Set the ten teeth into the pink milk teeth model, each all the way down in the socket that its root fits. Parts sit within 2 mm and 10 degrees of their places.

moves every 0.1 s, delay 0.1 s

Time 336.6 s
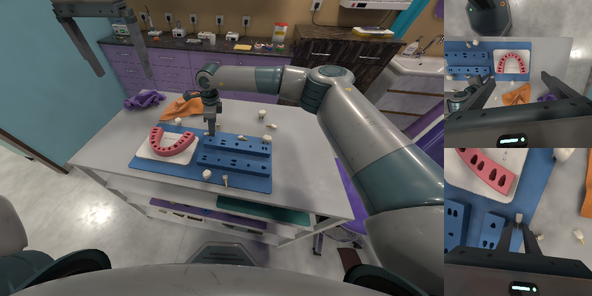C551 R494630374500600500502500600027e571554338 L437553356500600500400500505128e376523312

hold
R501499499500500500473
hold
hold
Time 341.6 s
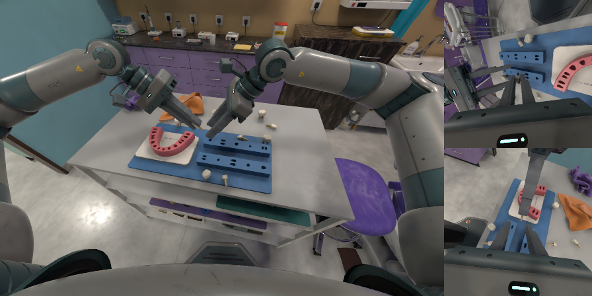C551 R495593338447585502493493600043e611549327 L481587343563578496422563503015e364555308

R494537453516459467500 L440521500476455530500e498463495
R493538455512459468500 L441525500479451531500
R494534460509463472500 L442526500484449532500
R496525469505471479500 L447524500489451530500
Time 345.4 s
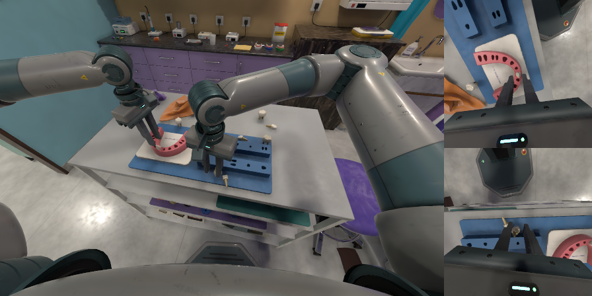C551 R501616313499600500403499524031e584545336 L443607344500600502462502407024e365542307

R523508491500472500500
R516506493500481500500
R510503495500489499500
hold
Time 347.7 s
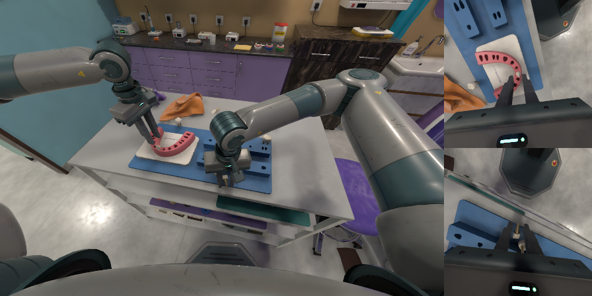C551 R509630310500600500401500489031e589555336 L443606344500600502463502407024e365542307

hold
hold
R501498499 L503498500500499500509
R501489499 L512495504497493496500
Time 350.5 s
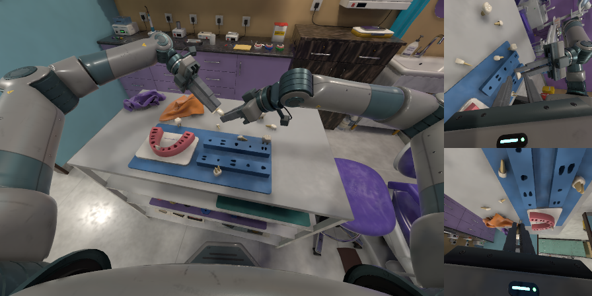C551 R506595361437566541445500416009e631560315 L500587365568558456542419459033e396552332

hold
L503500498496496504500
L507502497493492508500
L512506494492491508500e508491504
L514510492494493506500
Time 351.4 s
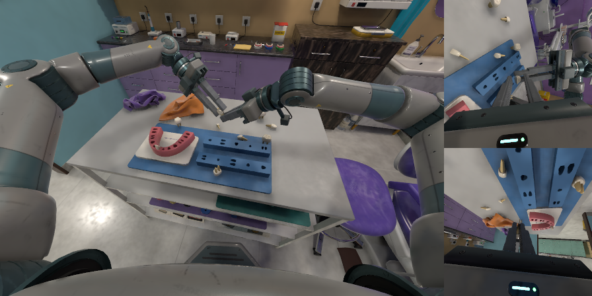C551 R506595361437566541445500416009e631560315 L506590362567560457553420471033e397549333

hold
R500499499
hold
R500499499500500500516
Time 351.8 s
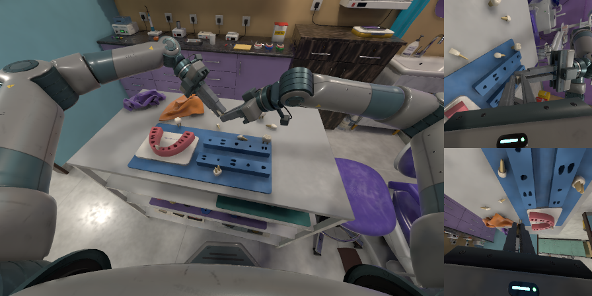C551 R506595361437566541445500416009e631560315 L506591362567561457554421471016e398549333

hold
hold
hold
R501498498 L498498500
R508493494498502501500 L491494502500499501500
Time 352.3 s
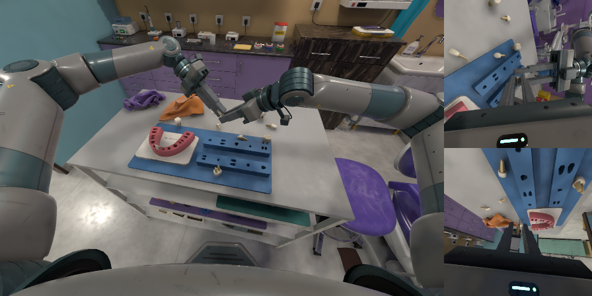C551 R506595361437566541445500416025e631560315 L506590362567561457554421471016e398549333

R517488491493506501525 L481490504499497504500
R526490490482517503500 L464493501496491513500
R531497492471528505500e511487492 L448500495494484523500
R532505494463537507500e507489495 L435509487493476532500
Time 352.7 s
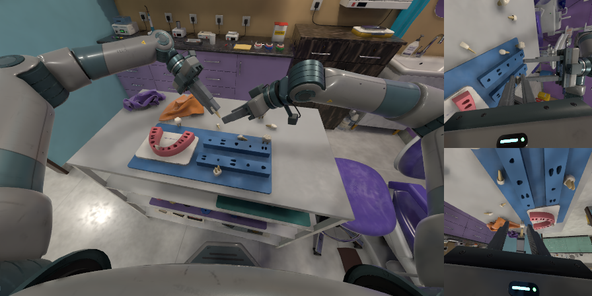C551 R514592358442571538432483429050e635556312 L495589362562568461566428480016e392543329

R531510497460543507500 L428515482493470537500
R530513499461547506500 L425519478495465539500
R529515500462550504500 L424520477497462539500
R529515500464551503500 L424520477501459537500
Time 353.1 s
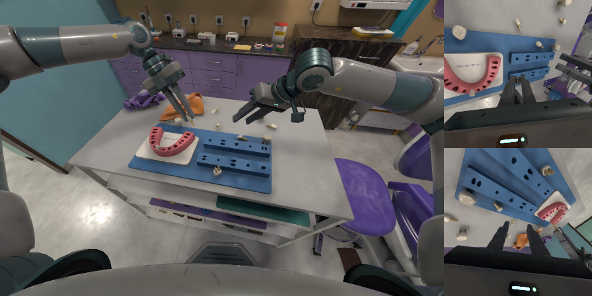C551 R525597358454584530411455489050e635554312 L470596356539589476592464517016e378529317

R529515500466553501500e493492506 L426520477503458535500e478464465
R529515500469555500500e493491506 L433518479506461530500
R529515500472556498500e491490507 L442514482507466525500
R530515500475557496500 L456510486507474519500
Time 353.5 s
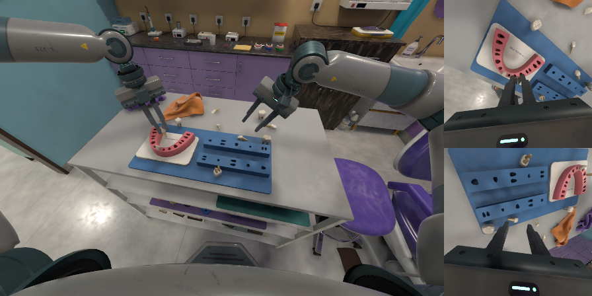C551 R535603358470593520429464561050e633552313 L446603349511599494581494559016e370518305

R530515500477558495500 L469507490505482513500e493499490
R530514500479559494500 L483503495503490507500e496503497
R529514500482559492500 L493501497
R527512500485555491500
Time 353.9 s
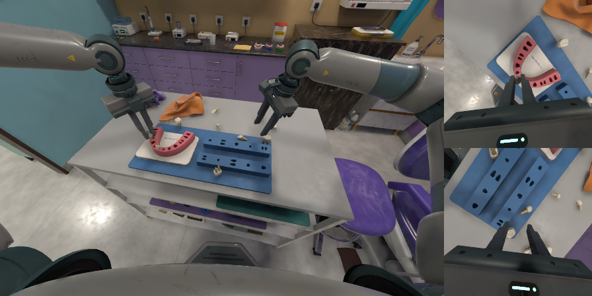C551 R546608359487599509488490599050e630549316 L437604347500600500570500571016e368518301

R524510499489549490500
R519507499493538492500
R513505499496526494500
R507502499498514497500
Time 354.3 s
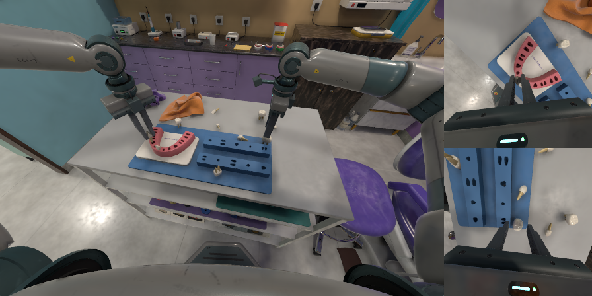C551 R553612359499600501537499593050e628548318 L437605347500600500570500571016e368518301

R503501499499506498500
R501500499500502499500
hold
R501499499
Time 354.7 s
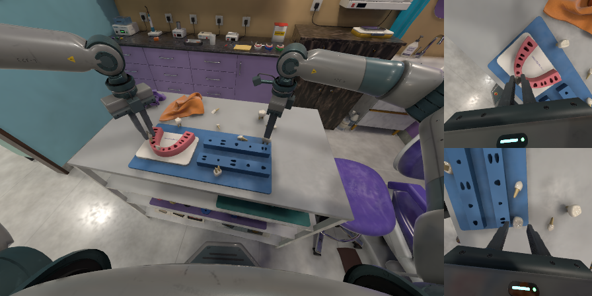C551 R553612359501600500542499591050e627548318 L437604347500600500570500571016e368518301

hold
hold
R501499499
R501499499
hold
R501499499
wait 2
R501508499500499501500 L501508499501500500500
R501517498500498502500 L501518499502501499500
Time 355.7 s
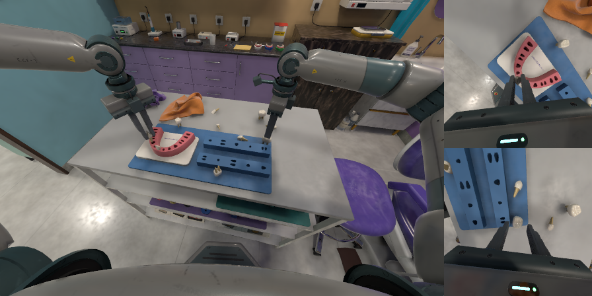C551 R554612359501600500542499591050e627548318 L437605347500600500570500571016e368518301

R501523498500498502500e504513498 L501524499502501499500
R500522499e502510499 L501524499
R500519499 L500521499e498517506
R500516499 L500519499e496522506
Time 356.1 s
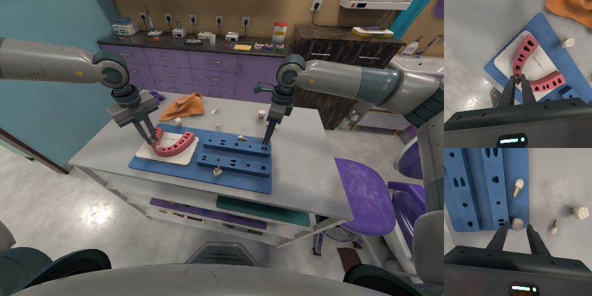C551 R554620359499600500540500592050e629552317 L438613347501600502571498571016e367522303

R500509499 L500515499
R500504499 L500512499
hold
L500502498
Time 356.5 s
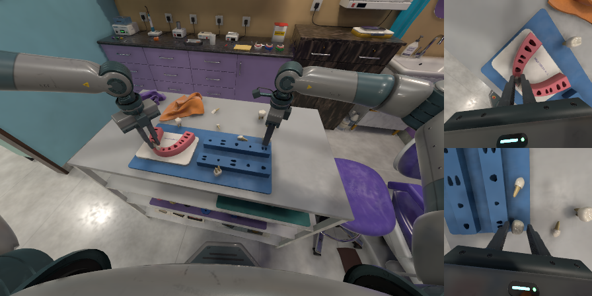C551 R554623359499600500540500592050e629553317 L438618347501600502571498571016e366527304

hold
hold
R501499499500500500460 L501500498500500500514
R501499499500500500460 L501500498500500500509
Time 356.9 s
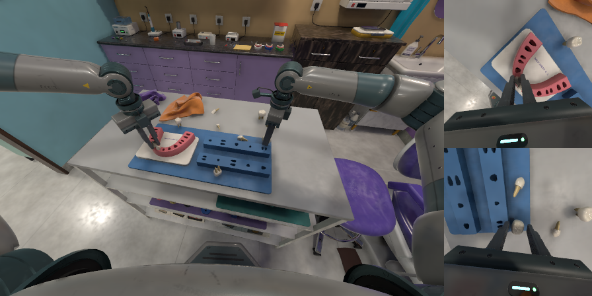C551 R554623359499600500540500592048e629554317 L438618347501600502571497571028e366528304

R500499499500500500460
R500499499500500500490
R498493499500499500490 L500493499
R494483499500497500490 L500483499
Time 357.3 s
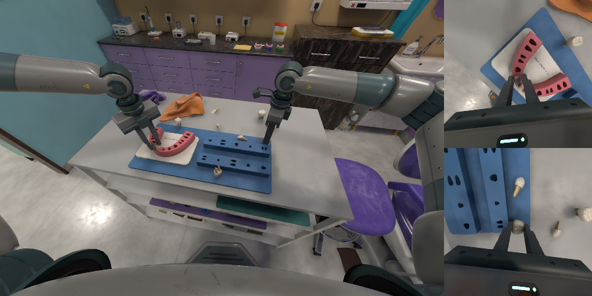C551 R554623359499600500540500592032e629554317 L438619347501600502571497571025e366528304

R480475500501489500500 L495472499
R460473500501479500500 L487464498
R441476500500469500500 L474466498
R427480500500463500500 L460475497499500500500
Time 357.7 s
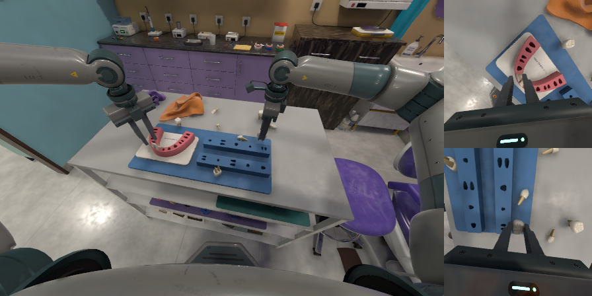C551 R542614359499600500519500598032e619549323 L433608347501600503571497571025e362525298

R421483500500459500500 L458485497e480506473
R419486500501458500500 L465492497e486504479
R420488501501458500500 L478496498e492503488
R420489500501458500500
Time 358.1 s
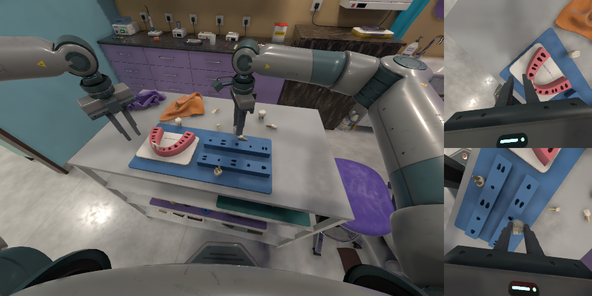C551 R514609360500600500469500595032e595546334 L421604346502600502571498571025e356527289

R421489500501458500500 L497498499500500501500
R420489500501458501500
R424489500501459501500
R430490500501463501500
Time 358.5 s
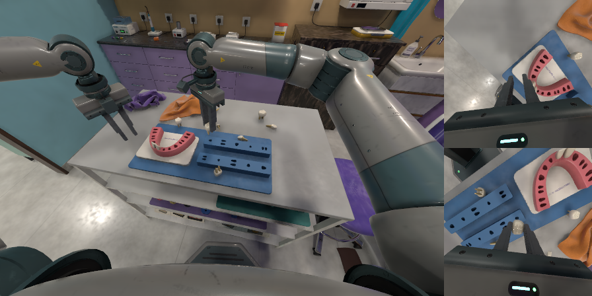C551 R489606360500600499431501572032e574545337 L420604346501600501571498571025e356527289

R442492500501469501500
R458494500501478501500
R475496500501486501500
hold
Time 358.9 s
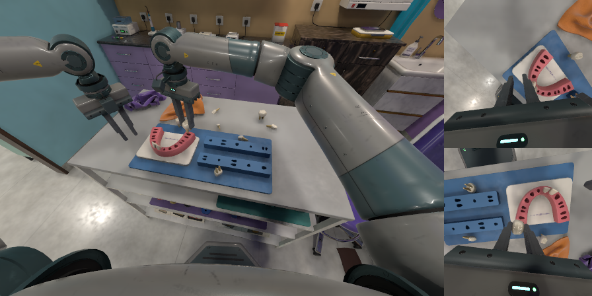C551 R470604361500600500410500543032e553544337 L420604346501600501571498571025e357527289

hold
hold
hold
hold
R500509500
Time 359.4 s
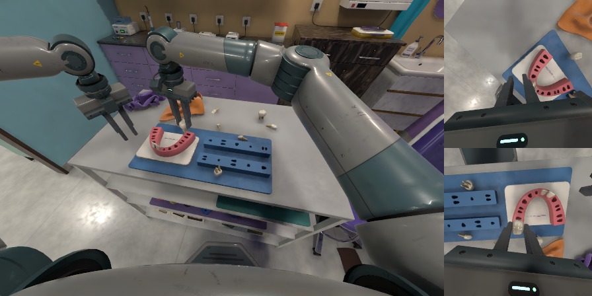C551 R468604361500600500408500540032e550544336 L420604346501600501571498571025e356527289

R501518501501501500500
R501525501
R501525500
R501523499
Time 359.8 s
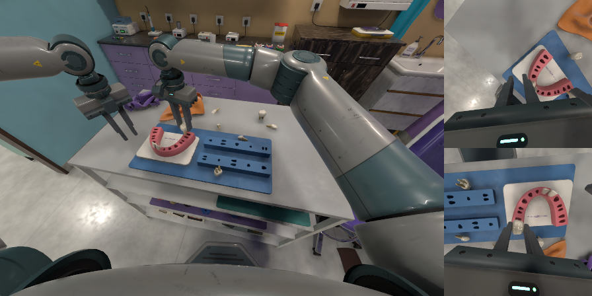C551 R468610361500600501409499541032e550548337 L420604346501600501571498571025e356527289

R501520499
R501515499
R501511499
R501507499
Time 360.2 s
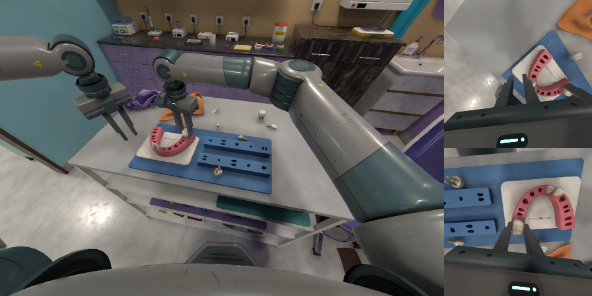C551 R468617361500600501409499541032e550552337 L420604346501600501571498571025e356527289

hold
hold
R501500499500500500514
R501500499500500500509
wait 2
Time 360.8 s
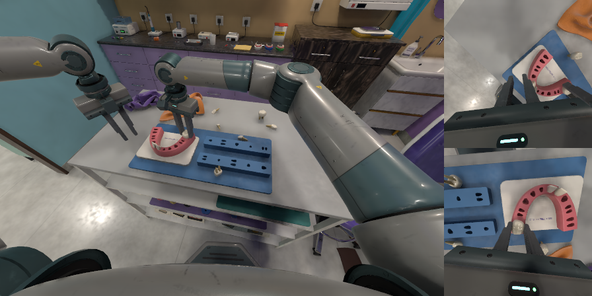C551 R468618362500600501409499541032e550552337 L420604346501600501571498571025e356527289

hold
hold
R501497499
R501487498
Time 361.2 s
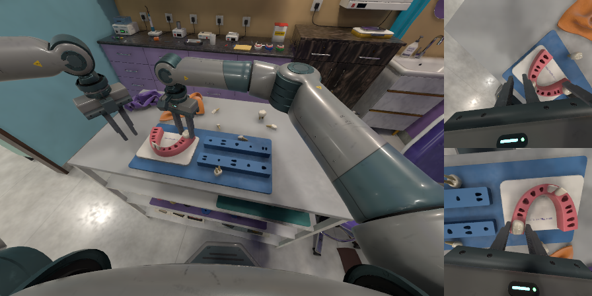C551 R468619361500600501409499541041e550552337 L420604346501600501571498571025e356527289

R503475498 L502499500500501500518
R515467494 L508500507500508501500
R531466488 L515502516500518501500
R551473482 L525505529500531501500
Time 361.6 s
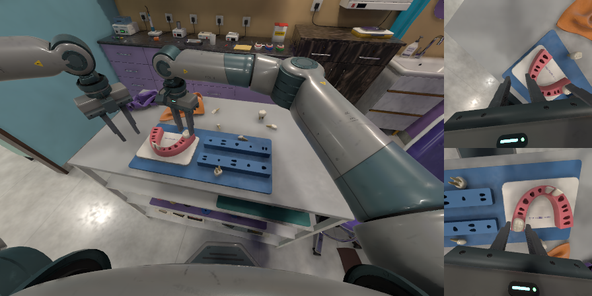C551 R471611361500600501409499541041e556547338 L422604348501600501574498567043e359526292

R565481477 L533507539500541501500
R568489475 L539508548500550501500e541498550
R562493476 L542509553500554501500e547500552
R548497481 L543510555501557501500e551505552
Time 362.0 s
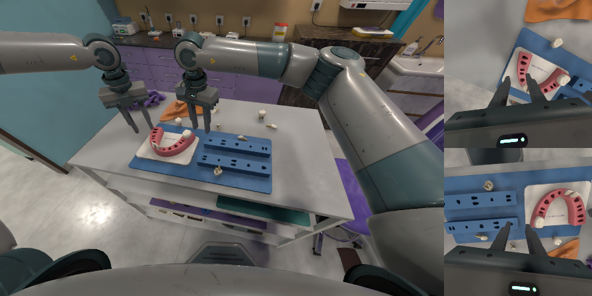C551 R491604353499600502409498541041e578544337 L433607362500600500598500522043e371525308

R534498486 L542510554501557501500e551509548
R519499492 L539509549501553500500
L535507543500546500500
L526505532500535500500
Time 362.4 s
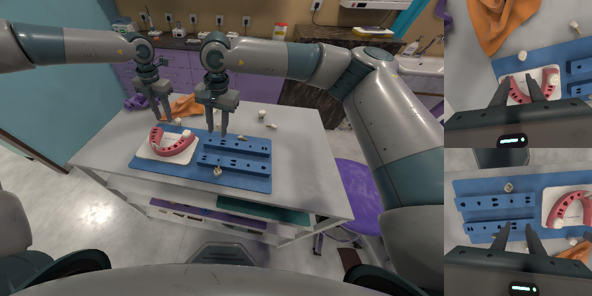C551 R502604349499600501409499541041e586544335 L447610380499600499590500457043e388528323

L518503522501524500500
L510501512501513500500
hold
hold
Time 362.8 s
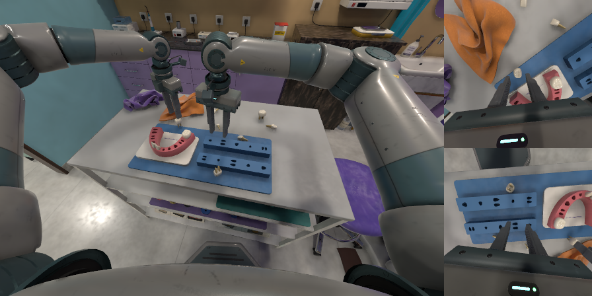C551 R502604349500600501409499541041e586544335 L453612388499600499575500433043e394530328

L501499499501500500500
hold
hold
L501508499
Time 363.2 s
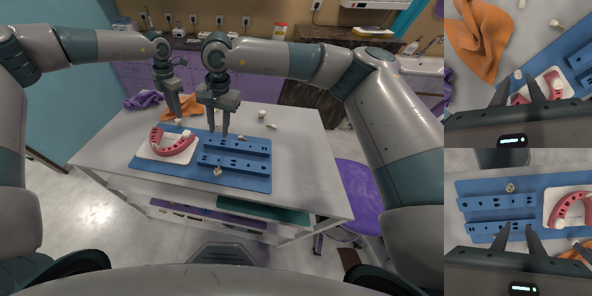C551 R502604349500600501409499541041e586544335 L453612388499600500574501433043e394530328

L501517500501499499500
L501522500
L500521500
L500518499500500499500
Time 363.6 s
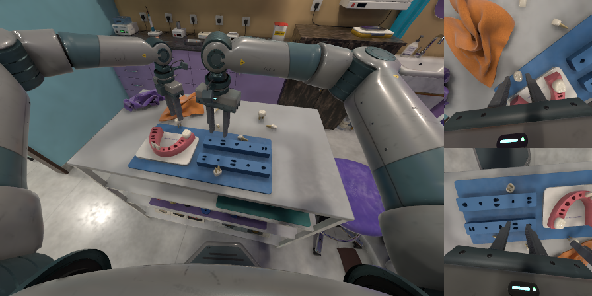C551 R502604349500600501409499541041e586544335 L453618388500600501575500434043e394534328

R501499498 L501515498
L501509498
hold
hold
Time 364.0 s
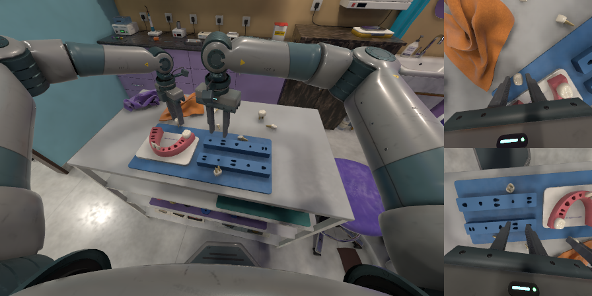C551 R502604349500600501409499541041e586544335 L453623388501600500575500434043e393537329

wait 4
L502498500
hold
hold
hold
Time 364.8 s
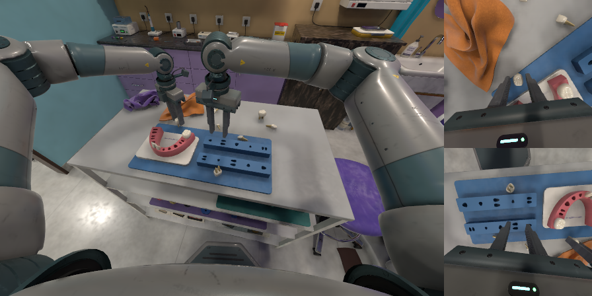C551 R502604349500600501409499541041e586544335 L453623388501600500575500434043e394536329

L500499498500500500460
L500499498500500500460
L500499499500500500471
L501499499
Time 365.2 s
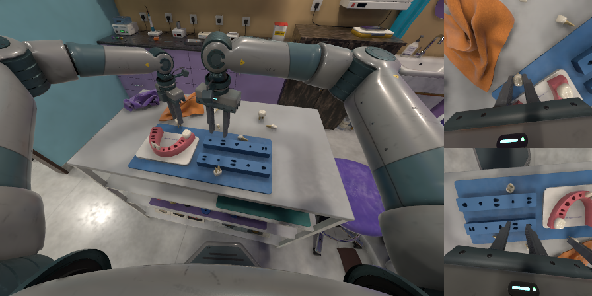C551 R502604349500600501409499541041e586544335 L453623388501600500575499434025e394537329

R502500500500501500492 L501497499
R511502505499507500500 L502488496
R522505513499515500500 L503476491500499501500
R537509522500526500500 L508465476500497501500e496477492
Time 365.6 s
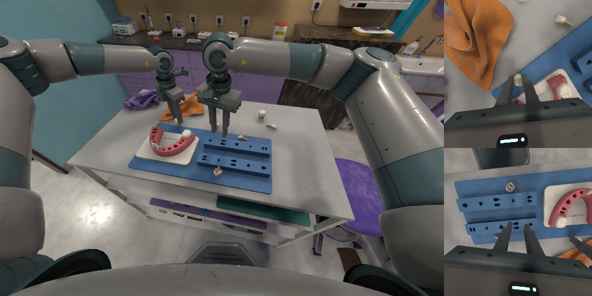C551 R505605351500600500412500548033e589545335 L453620387501600500575500434025e393535328

R549512530500535500500 L513459459500495501500
R559515537500541500500 L517459444500494500500
R563516540500545500500 L519463435499493500500
R565517542500547500500 L518471434499493500500
